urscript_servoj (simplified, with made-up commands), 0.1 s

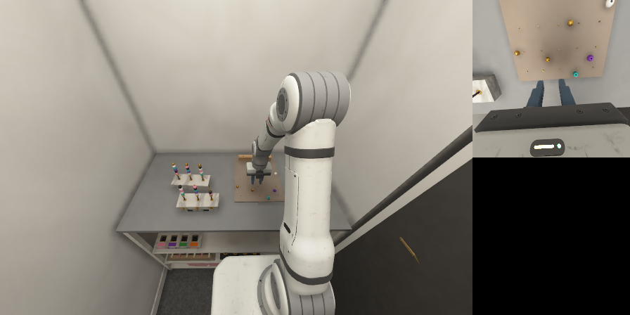R joints -4 26 122 1 32 3, 497 31 979, 1 1 -100, 0 -100 -1, 28. Torso joints 581. Base. Camera 6 148 1617, 72 -2 -69, -3 -100 0
servoj([-0.0678, 0.4466, 2.1326, 0.0136, 0.5556, 0.0585])
rq_move(189)
set_torso([0.581])
set_base([0.000, 0.000, 0.0000])

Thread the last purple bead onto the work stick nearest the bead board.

servoj([0.0468, 0.5062, 2.1121, 0.0042, 0.5147, -0.0484])
set_base([0.000, 0.000, 0.0001])
